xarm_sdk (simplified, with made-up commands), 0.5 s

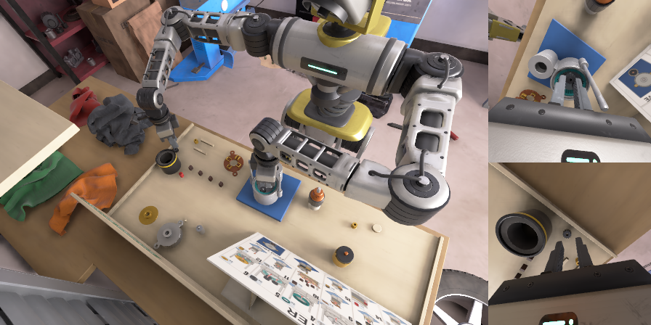R 352 -421 902, 0 0 -100, -62 -78 0, 24. L 338 -24 952, 0 0 -100, 92 40 0, 17. Base. Camera 628 167 1586, -40 -38 -83, -55 83 -11
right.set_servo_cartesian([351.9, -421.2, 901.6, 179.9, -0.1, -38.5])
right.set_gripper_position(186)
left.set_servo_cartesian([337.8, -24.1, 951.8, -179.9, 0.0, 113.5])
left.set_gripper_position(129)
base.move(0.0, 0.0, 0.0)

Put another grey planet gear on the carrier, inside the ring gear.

right.set_servo_cartesian([351.8, -421.2, 901.6, 179.9, -0.1, -38.5])
left.set_servo_cartesian([338.2, -24.0, 943.6, -179.9, 0.0, 113.5])
left.set_gripper_position(56)
